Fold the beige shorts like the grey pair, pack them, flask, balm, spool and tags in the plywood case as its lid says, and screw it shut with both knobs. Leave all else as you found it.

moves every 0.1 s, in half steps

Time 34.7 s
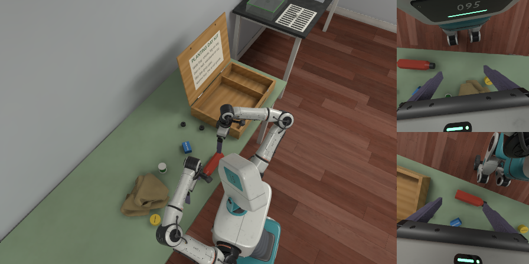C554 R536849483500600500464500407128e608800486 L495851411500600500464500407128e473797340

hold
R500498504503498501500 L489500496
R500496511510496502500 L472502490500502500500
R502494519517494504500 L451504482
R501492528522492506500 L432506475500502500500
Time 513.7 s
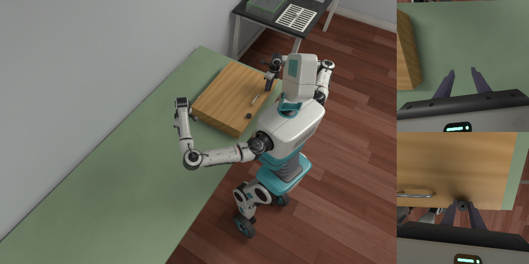C554 R621878612499600501570500572034e694816595 L481855501500600500456500410052e494804429

R501504493497590499500
R501506493498586501500
R499506494498566501500
R499506494497542499500
R499506492496532502500
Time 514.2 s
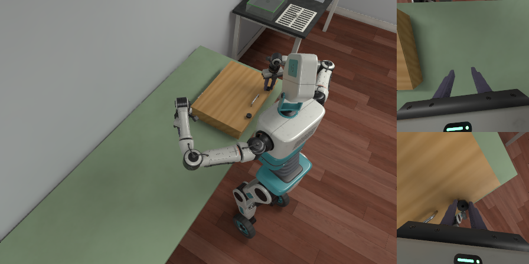C554 R621878612500600502598500518034e694816595 L481855501500600500456500410052e494804429

R499504492496530502500
R499506492497530499500
R499506492498534501500
R497506493496554502500
R498504494496578502500
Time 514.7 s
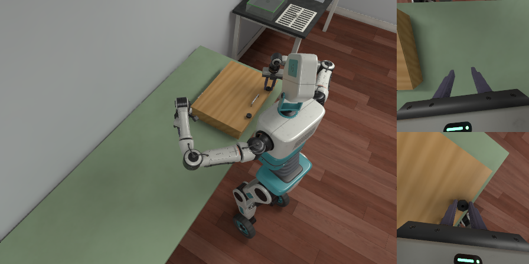C554 R621878612500600502599500484034e694817595 L481855501500600500456500410052e494804429

R498506494496588502500
R498504494498590501500
R498506494498590501500
R496504495499586503500
R496504495499560503500
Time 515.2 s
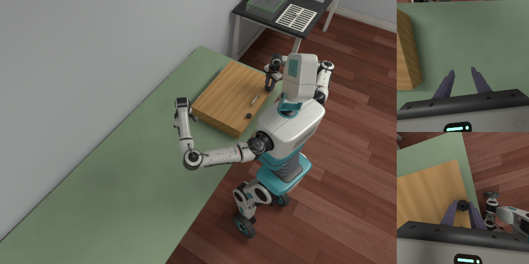C554 R622878612501600501549501413034e694817595 L481855501500600500456500410052e494804429

R497504497499530503500
R497504497499516503500
R495506498499514503500
R495506498499516503500
R495504498499514503500
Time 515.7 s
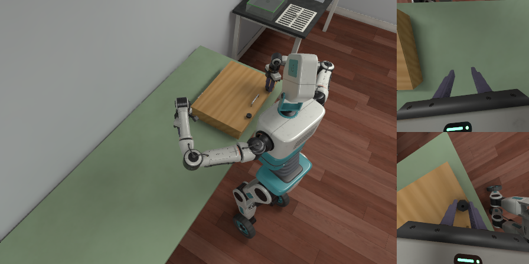C554 R622878612501600501535501406034e694818595 L481855501500600500456500410052e494804429

R495504498498508501500
hold
hold
R500500500500500500500
hold
hold
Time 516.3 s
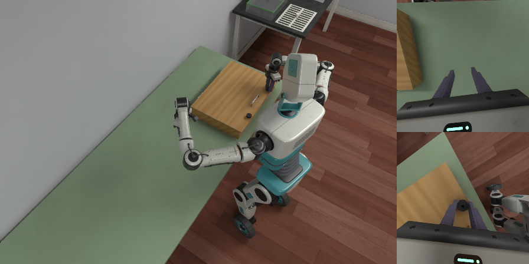C554 R622878612501600501531500405034e694818595 L481855501500600500456500410052e494804429

hold
R498500501500500500512
hold
hold
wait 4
R499502498
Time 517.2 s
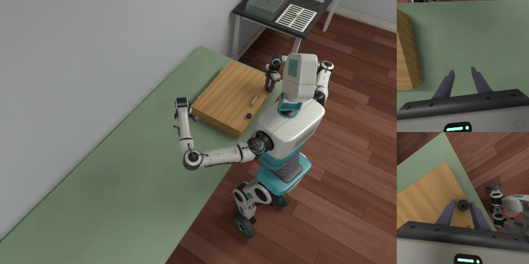C554 R621878612501600501531500405046e694818595 L481855501500600500456500410052e494804429

R497504497
R497504497499482503500
R497502499499460503500
R500500500500436500500
R500500500502414499500
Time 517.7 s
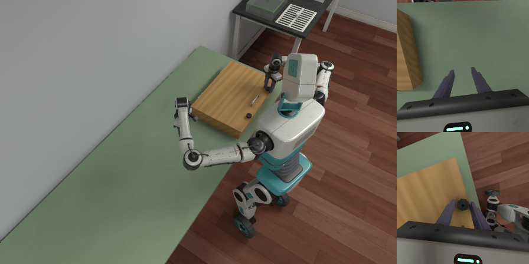C554 R621879611500600500551500414046e694818595 L481855501500600500456500410052e494804429

R500500500500402500500
R500500500500400500500
R500500500500400500500
R500500500500400500500
R500500500500400500500
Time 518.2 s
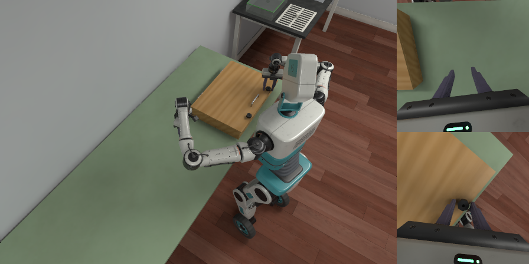C554 R621879611500600500600500499046e694818595 L481855501500600500456500410052e494804429

R500500500500400500500e498494501
R500500500500400500500
R500500500501400502500
R500502500500402500500
R500500500500402500500
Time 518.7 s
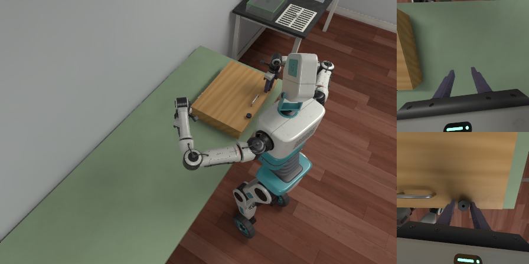C554 R621879611499600500565501576046e694818595 L481855501500600500456500410052e494804429

R500500500500400500500
R500500500500400500500
R500500500500400500500e503492501
R500500500500400500500
R500498500500400500500
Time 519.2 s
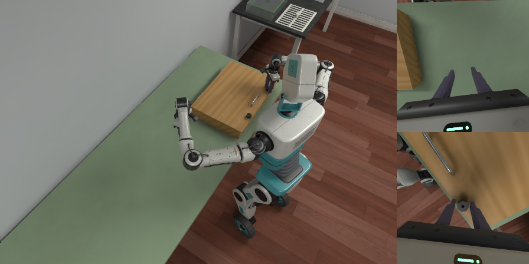C554 R621879611500600500476500597046e694817596 L481855501500600500456500410052e494805429

R499500498500400500500
R500500500500400500500
R500500500500400500500
R500500500500400500500
R500500500500400500500
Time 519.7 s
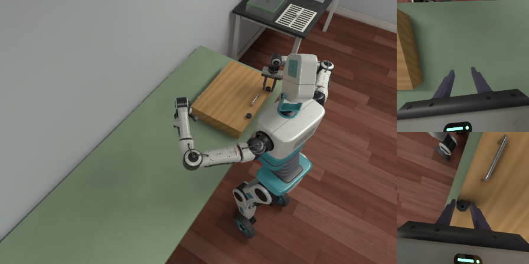C554 R621879611500600500403500526046e694817596 L481855501500600500456500410052e494805429

R500500500500400500500
R500502500500400500500e498494501
R500502500499400498500
R500500500500402500500
R500500500500418500500
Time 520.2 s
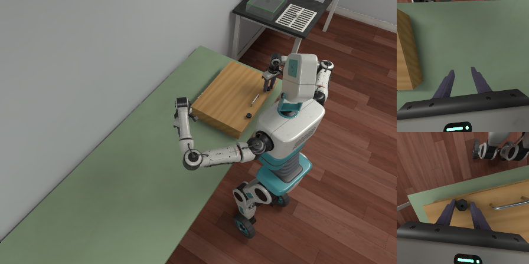C554 R621879611500600500423500436046e694817596 L481855501500600500456500410052e494804429

R500498500500440500500
R500498500500466500500
R500500500500488500500
hold
R500500500500500500460
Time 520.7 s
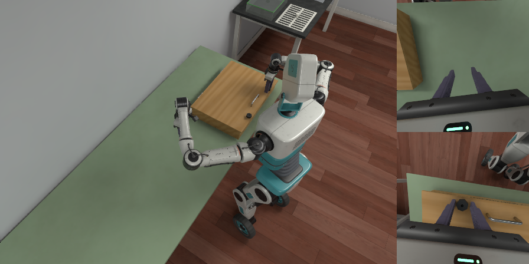C554 R621879611500600500446500416046e694817596 L481855501500600500456500410052e494805429

R500500500500500500460
R500500500500500500460
R500500500500502500460
hold
R499500498500500500500
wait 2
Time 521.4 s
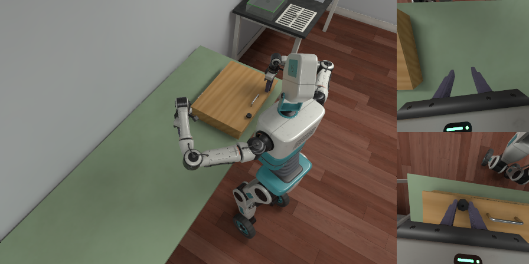C554 R621879611501600500445501416034e694817596 L481855501500600500456500410052e494804429

hold
hold
R499500498500508500500
R498502496500528500500
R498504496500550500500
R498506496500572500500
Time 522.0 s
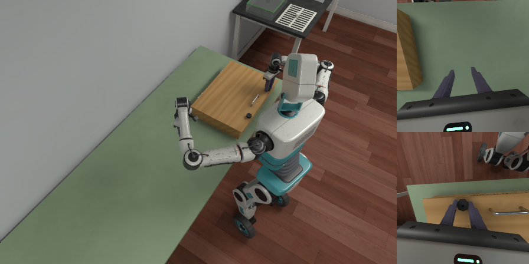C554 R621879611501600500424501435034e694817596 L481855501500600500456500410052e494804429

R498506496500586500500
R498506496500590500500
R498506496500592500500
R498504494500592500500
R498504494500592500500
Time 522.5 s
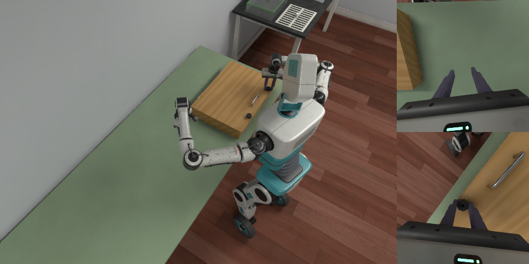C554 R621879612501600500401501515034e694818596 L481855501500600500456500410052e494805429

R498504494500592500500
R498502494498592501500
R498504494498590501500
R495504493498590501500
R495504493498592501500
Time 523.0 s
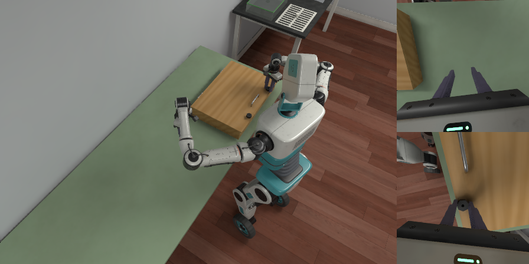C554 R621879611501600500448501586034e694819595 L481855501500600500456500410052e494804429

R495502493501592502500
R495502493501586502500
R495502493499564503500
R495502493499542503500
R493504494498532501500
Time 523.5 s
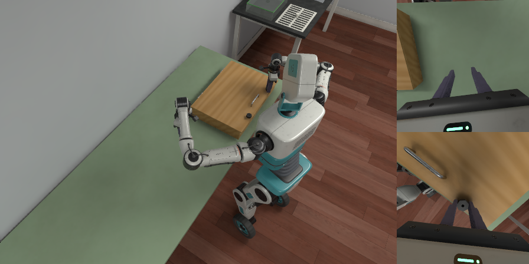C554 R621879611500600500504500600034e694819595 L481855501500600500456500410052e494804429

R493504494498530501500
R493502494499530503500
R494502496499530503500
R494504496499544503500
R494504496499568503500
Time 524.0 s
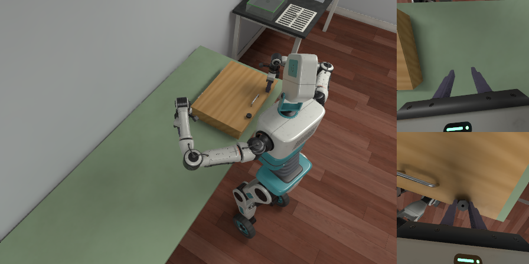C554 R621879611500600500537500593034e694820595 L481855501500600500456500410052e494804429

R494502496499586503500
R494502496501592502500
R494502496501592502500
R494504496499592503500
R495504498498590501500
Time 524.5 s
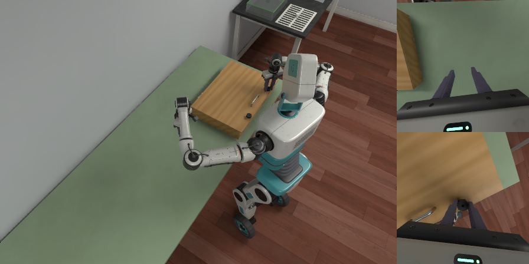C554 R621879611500600500597500526034e694820595 L481855501500600500456500410052e494804429

R493502499498590501500
R495502498501592502500
R495504498501592502500
R495504498499592503500
R496504500499592503500
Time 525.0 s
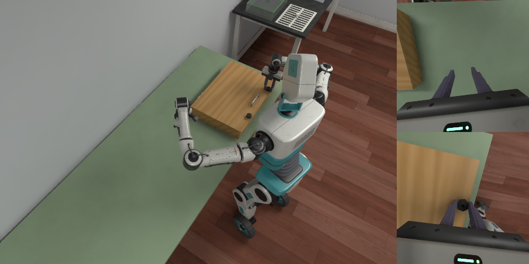C554 R621879611500600501582500443034e694821595 L481855501500600500456500410052e494804429

R496504500501592502500
R496504500501586502500
R496502500501570502500
R496502500501548502500
R496502500501524502500
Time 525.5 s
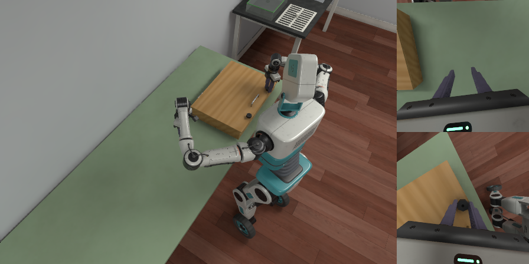C554 R621879611501600500533500406034e693822595 L481855501500600500456500410052e494805429

hold
hold
R500500500500500500500
hold
hold
hold
R500500500500500500512
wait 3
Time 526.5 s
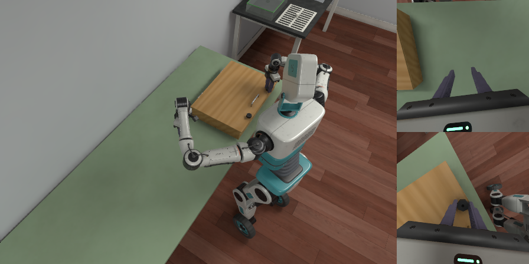C554 R621879611501600500532500405034e693822595 L481855501500600500456500410052e494804429

hold
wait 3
R500502500
R500502500501488502500
R500502500501466502500
R500500500500440500500
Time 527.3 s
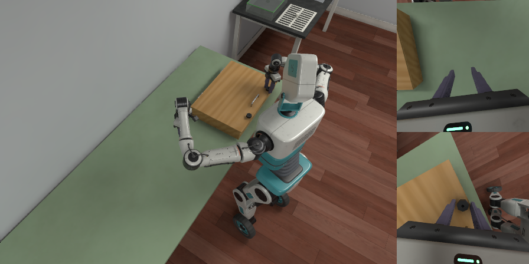C554 R621880611500600501543501410046e694822595 L481855501500600500456500410052e494804429

R498500501500416500500
R498500501500404500500
R500500500500402500500
R500500500500400500500
R500500500500400500500
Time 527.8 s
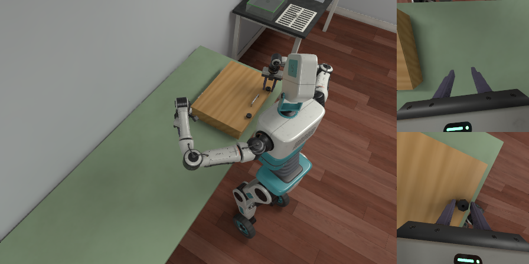C554 R621880611500600500597500476046e694822595 L481855501500600500456500410052e494804429

R500500500500400500500
R500500500500400500500
R500500500500400500500
R500500500500400500500
R500500500500400500500e504490500
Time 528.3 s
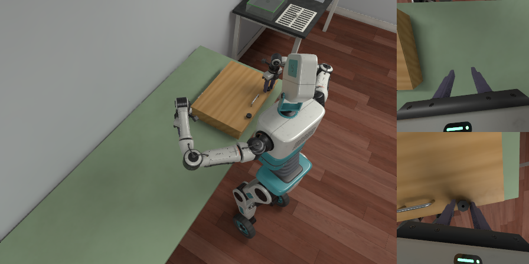C554 R621880611500600500581500559046e694822595 L481855501500600500456500410052e494804429

R500500500500400500500
R500500500500400500500
R500500500500400500500
R500500500500402500500
R502500499500402500500
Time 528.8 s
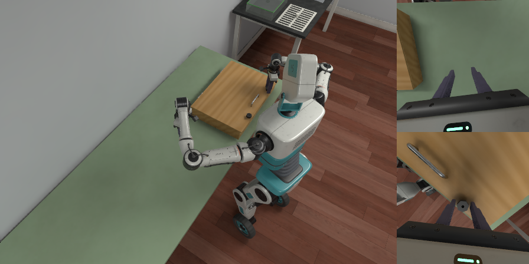C554 R621880611500600500489500599046e694821595 L481855501500600500456500410052e494805429

R502500499500400500500
R500500500500400500500
R500500500500400500500
R500500500500400500500
R500500500499400498500
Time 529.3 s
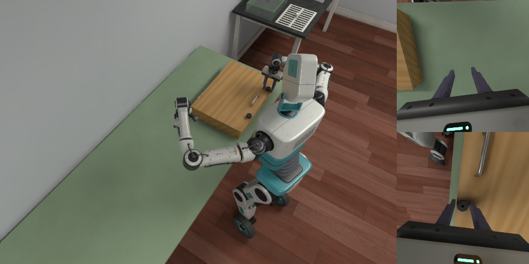C554 R621880611500600500412500548046e694821595 L481855501500600500456500410052e494805429

R500500500499400498500
R500500500500400500500
R500500500500400500500e504492500
R500502500500400500500
R500500500500400500500
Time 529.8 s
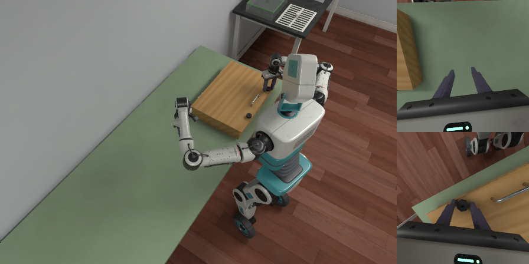C554 R621880611501600500411500455046e694820595 L481855501500600500456500410052e494805429

R500500500500414500500
R500500500500436500500
R500500500500460500500
R500500500500484500500
hold
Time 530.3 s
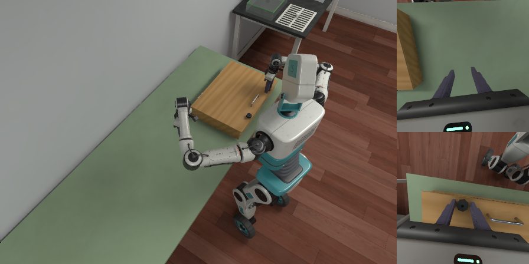C554 R621880611500600500445500416046e694820595 L481855501500600500456500410052e494805429

R500500500500500500460
R500500500500500500460
R500500500500500500460
hold
R500500500500500500465
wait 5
